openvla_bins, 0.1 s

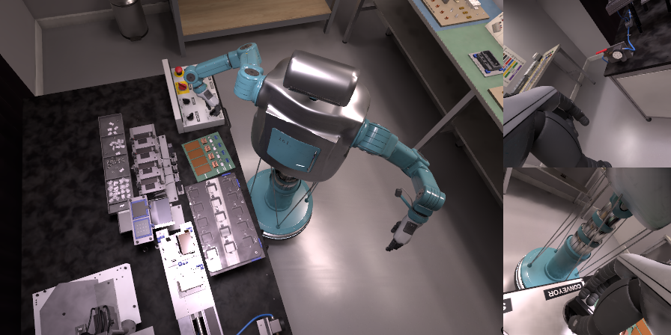R -196 -289 1676, -6 44 89, 78 58 -24, 26, tips 15 27 124, 21 67 125, 5 68 125. L 508 263 1213, -6 45 89, 44 -79 43, 39, tips 15 -10 124, 15 -84 125, 6 -44 74. Base. Camera 1634, 6 -44 -89

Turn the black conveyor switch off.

128 125 123 128 128 128 68 128 128 128 128 128 128 128 128 128 128 128 128 128 128 128 104 128 128 128 128 128 128 128 128 128 128 128 128
